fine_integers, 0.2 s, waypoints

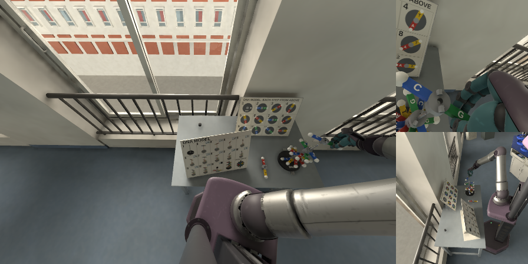R 510 -355 323, 1 3 -100, 97 -25 0, 10, tips 15 34 124, 23 59 125, 6 58 126, -10 43 55, -22 42 51. Base. Camera 5 176 922, 48 18 -86, 36 -93 0
51035,-35544,32326,-24682,-19098,-475,959,1517,3390,12447,2342,5883,12513,633,5816,12572,-999,4317,5548,-2195,4171,5081,0,0,0

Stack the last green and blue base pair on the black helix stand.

50943,-35608,29828,-24721,-19107,-431,0,1588,4533,12104,2261,5438,12364,606,5300,12317,-1013,4345,5534,-2156,4170,5075,2,4,0
